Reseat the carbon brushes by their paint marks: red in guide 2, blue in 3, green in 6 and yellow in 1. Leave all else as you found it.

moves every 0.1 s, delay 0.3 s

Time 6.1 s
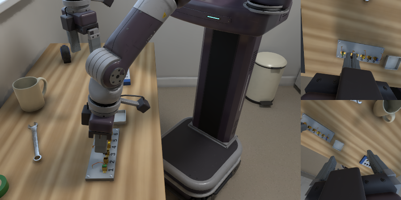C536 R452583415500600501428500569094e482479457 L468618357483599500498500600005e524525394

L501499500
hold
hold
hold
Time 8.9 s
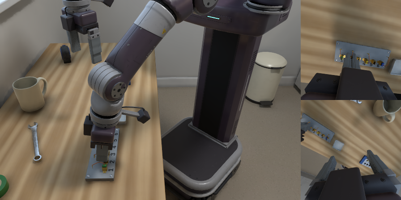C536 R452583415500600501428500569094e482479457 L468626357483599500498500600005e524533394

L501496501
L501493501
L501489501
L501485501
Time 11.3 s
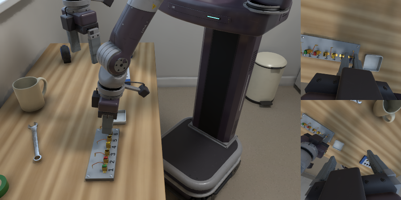C536 R452583415500600501428500569094e482479457 L467626383483599500498500600014e518518406

L501499500499500501497
hold
L501499501500500500500
L501499501500500500504
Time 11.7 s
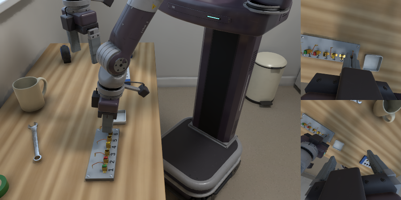C536 R452583415500600501428500569094e482479457 L467626383483599500498500600005e518518406

L501499500500500500500
hold
hold
hold
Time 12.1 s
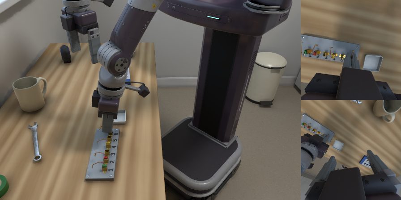C536 R452583415500600501428500569094e482479457 L467626383482598499498500600005e519518406

hold
L500496501
L500494501
L501492501
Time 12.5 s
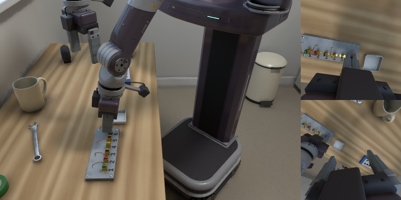C536 R452583415500600501428500569094e482479457 L467626383483598499498500600005e519518406

L501491500
L501489500
L501487499
L501485493
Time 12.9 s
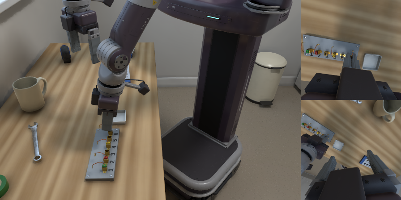C536 R452583415500600501428500569094e482479457 L467623383482598499498500600005e519516406

L501484483
L501489469
L502496460
L502503464
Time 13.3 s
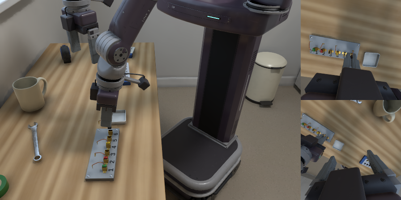C536 R452583415500600501428500569094e482479457 L467618380482598499498500600005e520513406

L501505473
L501504486
hold
hold
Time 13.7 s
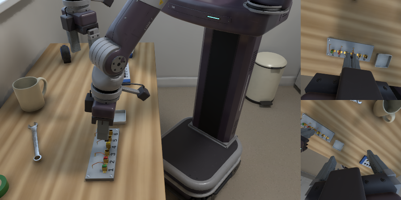C536 R452583415500600501428500569094e482479457 L467617365483599500498500600005e522517398

hold
hold
hold
hold
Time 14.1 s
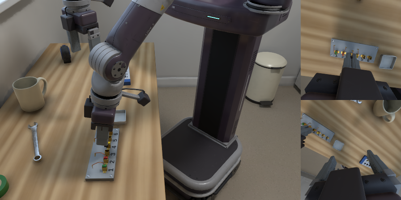C536 R452583415500600501428500569094e482479457 L468618363483598499498500600005e523520397

hold
hold
hold
L500503501
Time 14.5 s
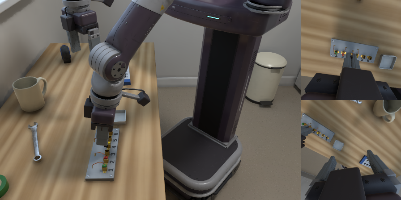C536 R452583415500600501428500569094e482479457 L467618363483598499498500600005e523520397

L500507501
L501508500
L501507500
L501505501
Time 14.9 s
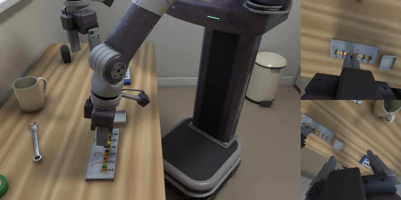C536 R452583415500600501428500569094e482479457 L467619363483598499498500600005e523521397

L501503501
L501503501
L501504500
L501505501
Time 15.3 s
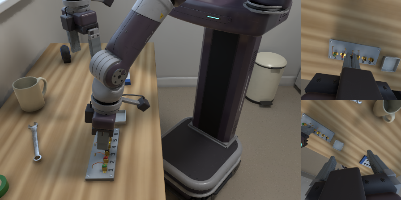C536 R452583415500600501428500569094e482479457 L467622363483598499498500600005e522524397

L501504501
L501504501
L501503500
hold
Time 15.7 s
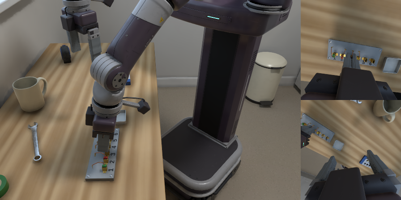C536 R452583415500600501428500569094e482479457 L467624363483598499498500600005e522526396

hold
L500499501500500500510
hold
hold
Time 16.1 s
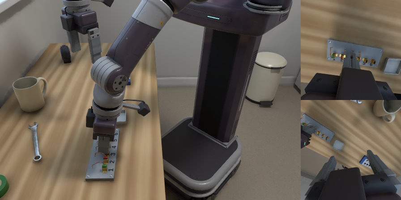C536 R452583415500600501428500569094e482479457 L467626363483598499498500600005e522527396

hold
hold
L501495501
L501491500
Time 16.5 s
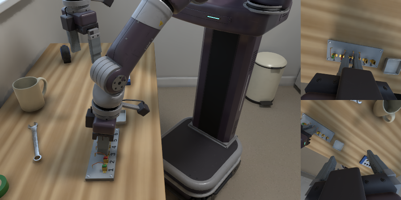C536 R452583415500600501428500569094e482479457 L467626363483599500498500600015e522528396

L501486500
L501485500
L501486495
L501490488
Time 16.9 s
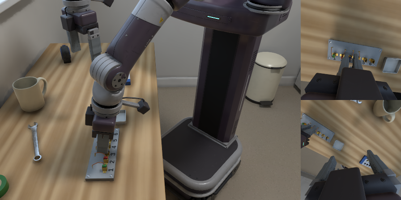C536 R452583415500600501428500569094e482479457 L467623363483598499498500600015e522526396

L501495479
L502500474
L501503477
L501507483
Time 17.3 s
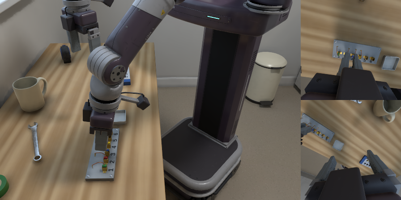C536 R452583415500600501428500569094e482479457 L467618359483598499498500600015e523523395

L501511492
L501513498
L501511501
L501507501
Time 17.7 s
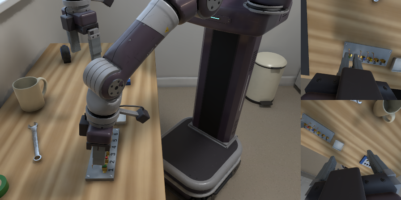C536 R452583415500600501428500569094e482479457 L468621350483599500498500600015e525534391

L501503501
hold
hold
hold
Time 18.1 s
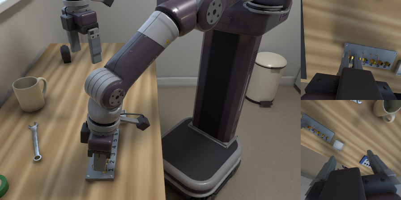C536 R452583415500600501428500569094e482479457 L468626350483599500498500600015e526541392

hold
hold
L502498502
hold
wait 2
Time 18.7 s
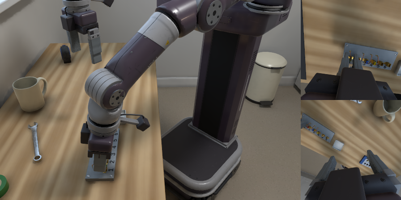C536 R452583415500600501428500569094e482479457 L467626350483599499498500600015e526541392

hold
L502500502
hold
L501499501
hold
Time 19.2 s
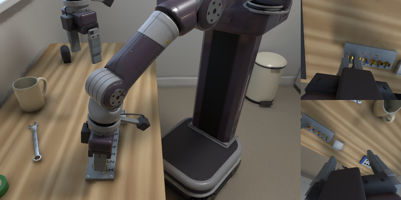C536 R452583415500600501428500569094e482479457 L468626350483599499498500600015e526540392

hold
L502498501500500500495
hold
L501499502
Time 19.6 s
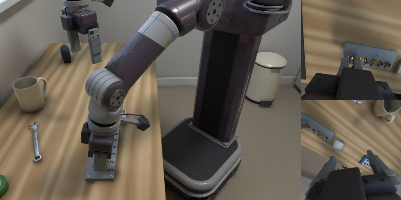C536 R452583415500600501428500569094e482479457 L468626350483599499498500600015e526541392

L501499502
hold
L501499501500500500497
hold
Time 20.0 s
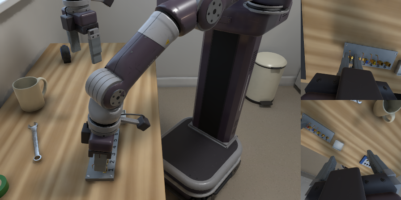C536 R452583415500600501428500569094e482479457 L468626350483599500498500600010e526541392

L502499501500500500497
hold
hold
L501499502500500500504
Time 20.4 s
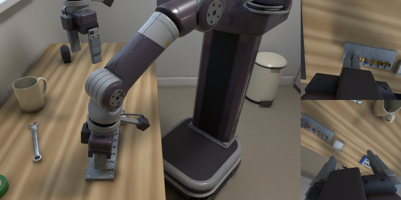C536 R452583415500600501428500569094e482479457 L468626350483599500498500600005e526541392

hold
hold
hold
hold
